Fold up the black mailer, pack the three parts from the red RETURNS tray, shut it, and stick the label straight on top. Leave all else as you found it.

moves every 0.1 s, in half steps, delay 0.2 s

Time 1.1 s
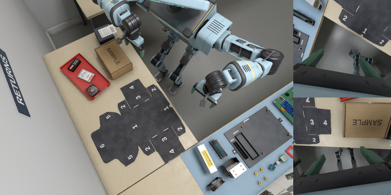C569 R483732409499600500428499569110e439689472 L572731333499600500428499569110e642689363

hold
R500494500e497510495 L500494500
R500478500e495518486 L500480500e500470508
R500462500500500502500e496516483 L500462500e501448513
R500450502e500504482 L502448500498500501500e501438515
R502448500e503492486 L501448502e501438513
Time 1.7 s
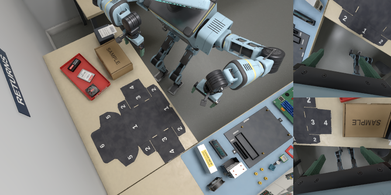C569 R483730409499600500428499569110e439691470 L572729333499600500428499569110e642686364

R502454500e506484491 L500452500e498440510
R500460500e506484493 L500458498e496444507
R499468498e506488493 L500466500e497446505
R499484498e503496495 L498484500502500499500e497458503
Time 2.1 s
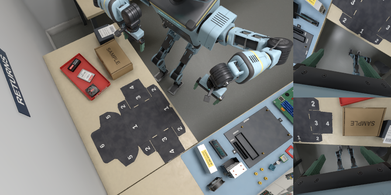C569 R484718409499600500428499569110e439689467 L573716333498600499428499569110e642673367

R498500500500498498500e501508496
hold
R500500500500500500500 L500500500
R502496500
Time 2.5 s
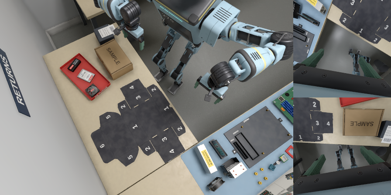C569 R483715409499600500428500569110e440689466 L572713333499600500428499569110e641664367

hold
hold
B500503499
B499506498
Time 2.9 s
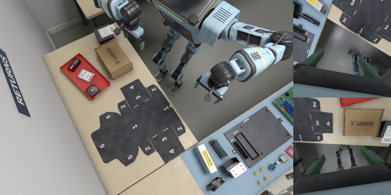C569 R483715409499600500428500569110e440689466 L572713333499600500428499569110e641664367

B499509496
B499512495
B499516494
B498519493
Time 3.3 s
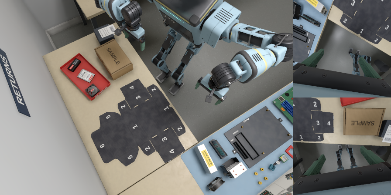C569 R485715408499600500428500570110e442689466 L573713331499600500428499570110e642664366

B498521492
B498523491
B497526490
B497528489
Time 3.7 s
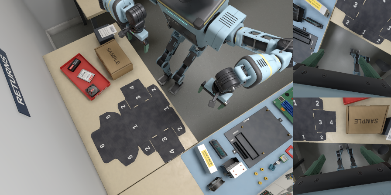C569 R490715405499600500430500571110e448689463 L577713325499600500430499571110e646664359

B497530488
B497532487
B497534486
B497536486
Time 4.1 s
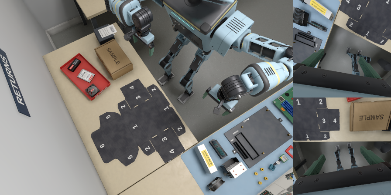C569 R497715399499600500432500574110e457689460 L581713317499600500432499574110e651664349

B497537486
B497538485
B496539485
B496539485
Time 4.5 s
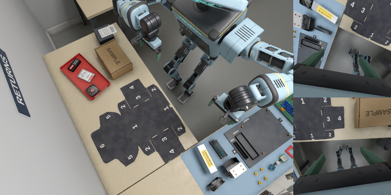C569 R506715392499600500436500576110e468689454 L586713307499600500435499576110e658664336

B496539485
B497539484
B497539484
B497539485
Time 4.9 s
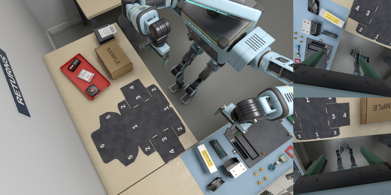C569 R516715384499600500439500579110e480689448 L592713295499600500439499579110e664664321

B496538485
B496537485
B497535486
B497534487
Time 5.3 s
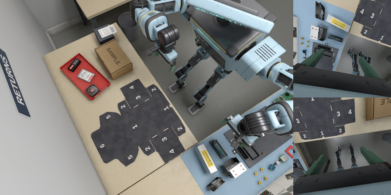C569 R524715376499600500443500582110e492689441 L596713283499600500443499582110e670664305

B497533487
B497531488
B497528489
B498526490
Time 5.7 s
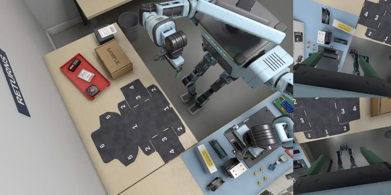C569 R531715368499600500446500584110e502689435 L599713273499600500446499584110e674664291

B498524490
B498521491
B498518493
B498516494
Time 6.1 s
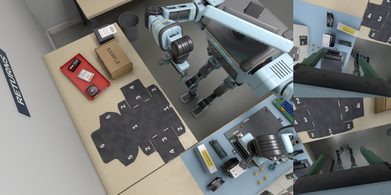C569 R537715362499600500449500586110e510689430 L602713265499600500449499586110e677664281

B499513495
B499510496
B499507498
hold
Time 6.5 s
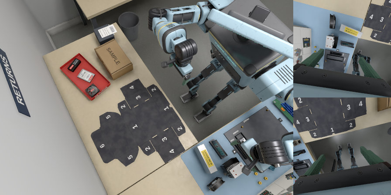C569 R540715359499600500451500587110e514689426 L603713260499600501450499587110e679664274

hold
hold
hold
hold
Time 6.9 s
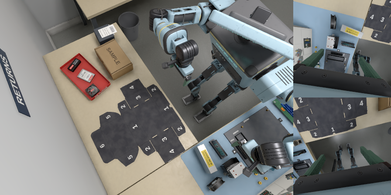C569 R541715358499600500451500587110e516689425 L603713259499600500451499587110e680664273

hold
hold
R502502499
R507502496499502496500
R512504493498504491500
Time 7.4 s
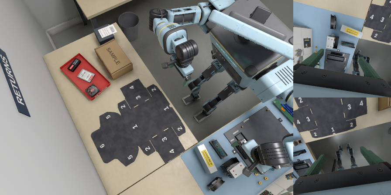C569 R540715358499600500451500587110e516689425 L603713259499600500451499587110e679664273

R515506491495506488500e500498502
R519508488495508486500e499498506
R526508486494510484500e500500502
R531508483493512480500e497508503
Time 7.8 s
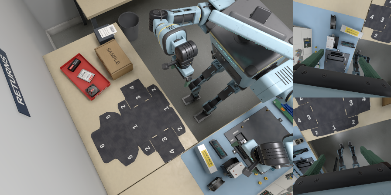C569 R543716357505600498453504588110e515689425 L603713259499600500451499587110e679664273

R536508480494514476500e497508505
R538506479494518474500e497508503
R543500476493520469500e500502502
R547500475494522466500e496510507
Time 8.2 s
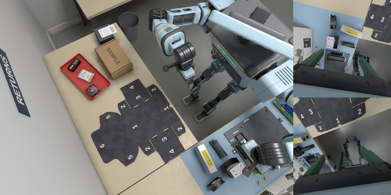C569 R549718353519598493463514592110e515690426 L603713259499600501451499587110e679665272

R548496471495526462500e497510505
R549496469498528458500e497510505
R548480464498530456500e499504506
R546480464502534451500e497512505
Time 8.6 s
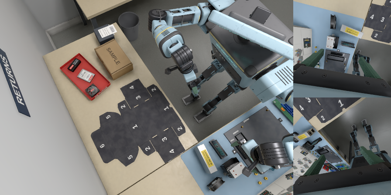C569 R560718348541590484484524596110e515692427 L603714259499600501451499587110e679665272

R541474461503538447500e496512507
R533470457506540444500e496514507
R528462455508542442500e496512507
R518460451513544439500e496516507
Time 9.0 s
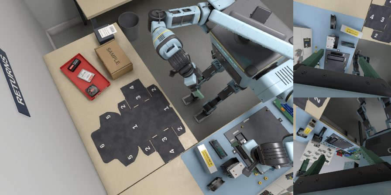C569 R570713340565571471517523596110e514694428 L603713259499600501451499587110e679664273

R505458448516546436500e496514507
R489456444516548434500e497514505
R475462442519548431500e496518507
R459464440522550427500e498512508
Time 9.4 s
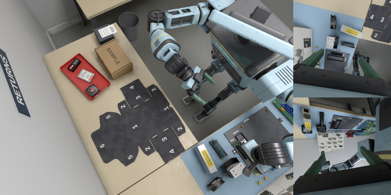C569 R574704329578542453553497585110e513696429 L603713259499600500451499587110e680664273

R443474440525552426500e498512510
R428484441527552426500e497516512
R415500446527552424500e497518505
R401510451527554422500
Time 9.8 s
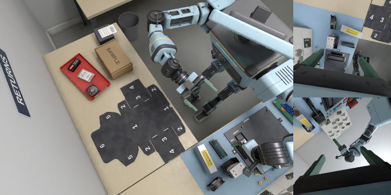C569 R568697318572515432566456561110e513699431 L603713259499600500451499587110e680664273

R390528460527556424500
R386540468527556424500
R391562473529556425500
R399582477529558425500
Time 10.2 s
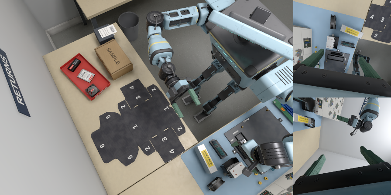C569 R546699305538498408539410518110e512702433 L603713259499600500451499587110e679665273

R412598480530558429500
R425608488529556433500e508502469
R432612500528558437500e510498469
R436610515525562442500e510498469
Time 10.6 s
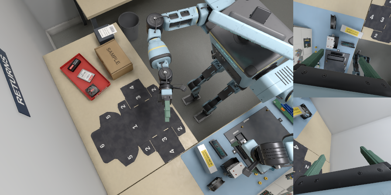C569 R526713300502507400492401493110e512705431 L603713259499600500451499587110e679664273

R439598528521564448500e509496471
R437570538519566449500e508494477
R435536546513566450500e506490485
R433520555510568451500
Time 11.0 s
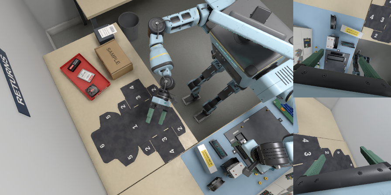C569 R510740302465537414439422491110e514705425 L603713259499600500451499587110e679664273

R432518566510568451500
R440522574510564451500
R454528579510560451500
R471526577512556453500
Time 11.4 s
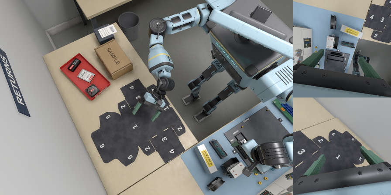C569 R495746313447561441417450523110e515704423 L603713259499600500451499587110e679664273

R486522575513550456500
R497520569513544458500
R505516563512540460500
R511512554512536462500
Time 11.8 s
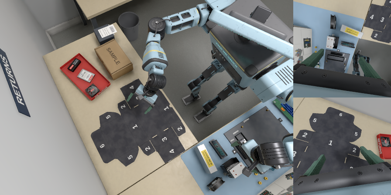C569 R487752330454583470420476555110e514705424 L603713259499600500451499587110e679664273

R515506549511530466500
R518502544510526469500
R519500538509522471500
R517498531508516475500
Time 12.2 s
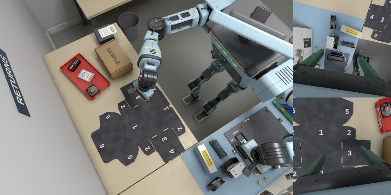C569 R489754343474596488433492574110e514706426 L603713259499600500451499587110e680664273

R514498526507514479500
R514496520507512481500
R511498515505508487500
R508498510504504491500
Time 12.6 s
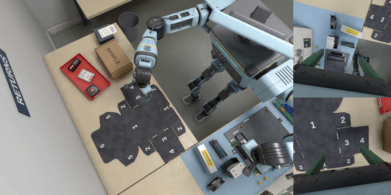C569 R492754350492600496444498583110e514706428 L603713259499600500451499587110e680664273

R505498505
R502498500500502498500
hold
hold
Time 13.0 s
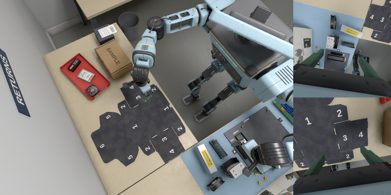C569 R494754353500600500447500585110e514707427 L603713259499600500451499587110e680664273

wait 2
L502500499501500502500
L505498497501498502500
L507496496503498505500
L510496494504498507500
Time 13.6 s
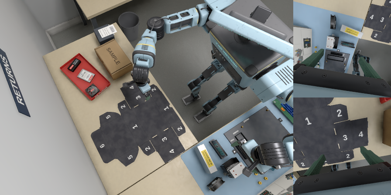C569 R494754353500600500448500585110e514707427 L603713259498600501451499587110e680664272

L512496493506496510500
L512496493508496510500
L512496493508498510500
L512496493509498513500
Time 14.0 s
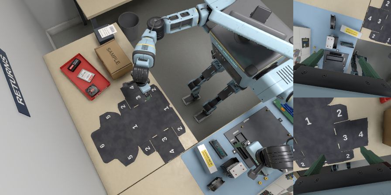C569 R494754353500600500448500585110e514707427 L605712258494600503449494586110e684669272

L512498495511498515500
L511500497512498517500e524554494
L507502498512500517500
L502502500514502520500
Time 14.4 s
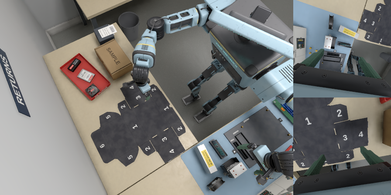C569 R494754353500600500448500585110e514707427 L608711257483598511449482584110e689678270

L497502503514504520500
L490502508516506520500
L483502512516510520500
L475500517515512522500e480570489
